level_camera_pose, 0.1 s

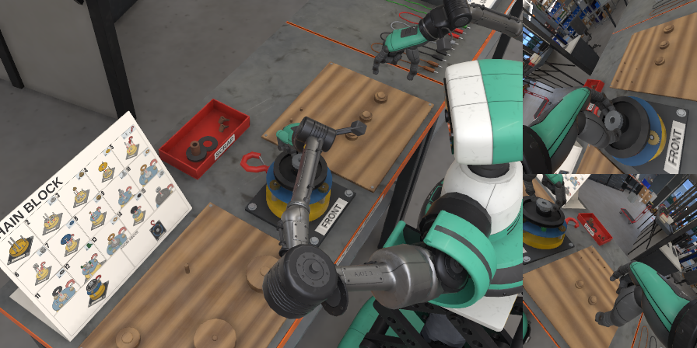R 330 944 1103, -1 100 0, -97 -1 24, 47, tips 15 4 124, 15 89 126, 7 43 74, -10 40 66, -21 39 59. L 91 1005 869, -2 100 0, 26 0 -97, 33, tips 16 -21 124, 24 -70 125, 7 -69 125, -10 -42 56, -22 -42 51. Base. Camera 2048, 0 77 63, 100 0 0
R583736526499600500403499524047t500500500i500500500m500500500r500500500l500500500 L523751467498600500526500403033t500500500i500500500m500500500r500500500l500500500 B500500500

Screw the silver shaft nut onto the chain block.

L523752467499600500480500402018t501483496i499509498m500508497l501500500
